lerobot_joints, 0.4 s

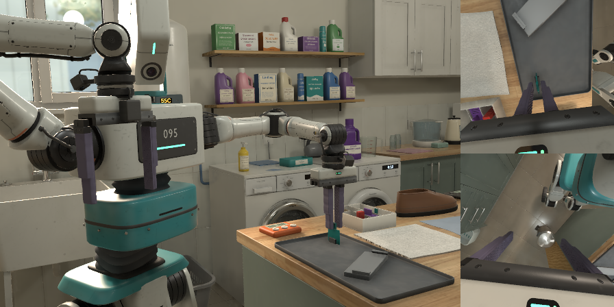R joints 2 130 30 130 -40 85 -132, 269 -258 1132, 0 0 -100, 0 100 0, 128. L joints 100 81 -104 111 -90 85 0, 386 411 920, 0 0 -100, -51 -86 0, 20. Torso joints 372. Base. Camera 893 -782 1279, -58 80 -11, 81 58 -4
{"right_j1.pos": 2.3, "right_j2.pos": 129.7, "right_j3.pos": 30.2, "right_j4.pos": 130.2, "right_j5.pos": -40.2, "right_j6.pos": 84.7, "right_j7.pos": -131.8, "right_grip.pos": 100, "left_j1.pos": 99.5, "left_j2.pos": 80.9, "left_j3.pos": -103.8, "left_j4.pos": 111.2, "left_j5.pos": -90.1, "left_j6.pos": 85.4, "left_j7.pos": -0.4, "left_grip.pos": 16, "t1.pos": 371.6, "forward.pos": 0.0, "left.pos": 0.0, "turn_left.pos": 0.0}

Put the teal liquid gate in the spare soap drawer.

{"right_j1.pos": 2.3, "right_j2.pos": 129.7, "right_j3.pos": 30.2, "right_j4.pos": 130.2, "right_j5.pos": -40.2, "right_j6.pos": 84.7, "right_j7.pos": -131.8, "right_grip.pos": 100, "left_j1.pos": 99.6, "left_j2.pos": 80.9, "left_j3.pos": -103.8, "left_j4.pos": 111.2, "left_j5.pos": -90.1, "left_j6.pos": 85.4, "left_j7.pos": -0.4, "left_grip.pos": 0, "t1.pos": 371.6, "forward.pos": -0.1, "left.pos": 0.0, "turn_left.pos": 0.0}
